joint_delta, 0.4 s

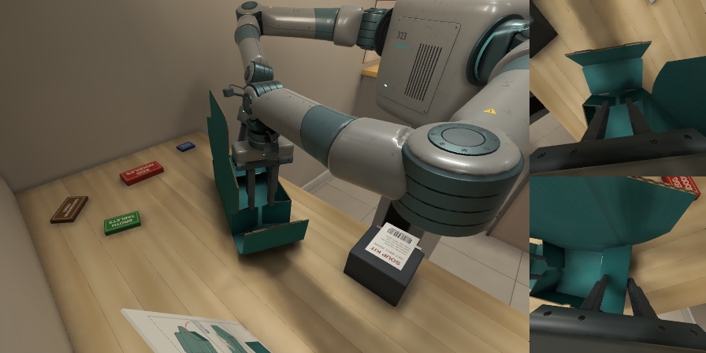R joints 93 43 -114 125 -120 56 -86, 552 -141 959, 31 24 -92, 0 -97 -25, 46. L joints 80 27 -90 106 -100 87 -11, 559 79 969, 1 -1 -100, 100 0 1, 39. Torso joints 792. Base. Camera 727 563 1405, -28 -77 -57, -94 33 2

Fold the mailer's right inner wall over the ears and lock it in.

R470460470546313615630490 L495497496488498498492504 T499 B500500500
